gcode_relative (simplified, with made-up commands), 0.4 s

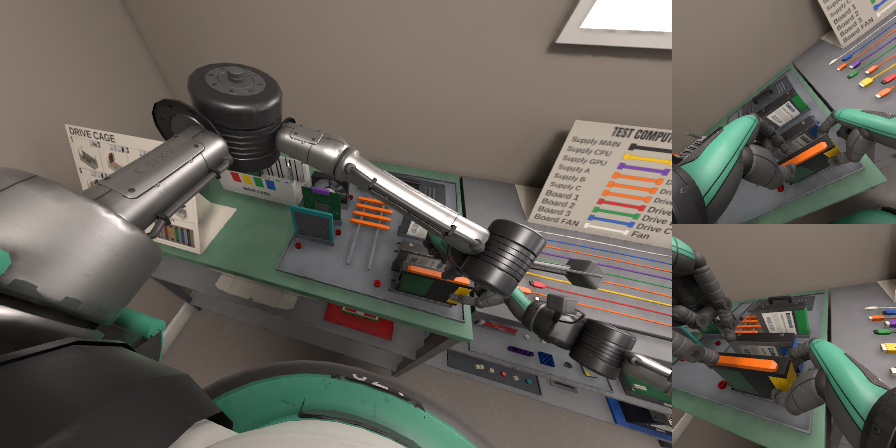R 370 -174 67, -1 77 -64, 100 -1 -3, 20, tips 15 27 124, 24 63 126, 7 63 124, -10 43 56, -22 42 51. L 360 -122 162, 0 -2 -100, -100 -4 0, 9, tips 15 -29 124, 16 -63 125, 6 -44 75, -10 -40 65, -21 -39 60. Base. Head 17 49. Camera 88 22 561, 61 19 -77, 28 -96 -1

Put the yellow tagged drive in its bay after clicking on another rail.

T1 G91 G1 X0.2 Y0.4 Z0.7 A0.0 B0.0 C0.0 S5.1
T2 G91 G1 X-0.1 Y18.5 Z5.3
